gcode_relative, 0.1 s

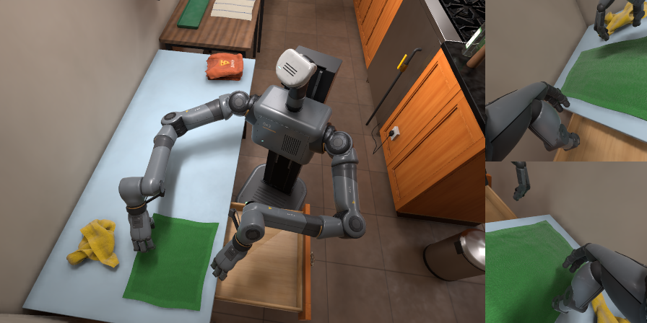R 694 -245 891, -1 0 -100, 81 58 0, 59, tips 17 9 124, 27 84 124, 6 85 125, -16 85 121. L 630 41 893, -1 1 -100, -96 27 1, 55, tips 17 -11 124, 27 -82 125, 6 -83 125, -16 -83 121. Base. Camera 777 167 1841, -48 -25 -84, -50 87 2

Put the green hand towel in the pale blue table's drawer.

T1 G91 G1 X7.0 Y1.8 Z-2.5 A0.0 B0.1 C-1.5 S59.4
T2 G91 G1 X7.4 Y-13.9 Z-2.2 A0.1 B-0.1 C3.1 S55.7
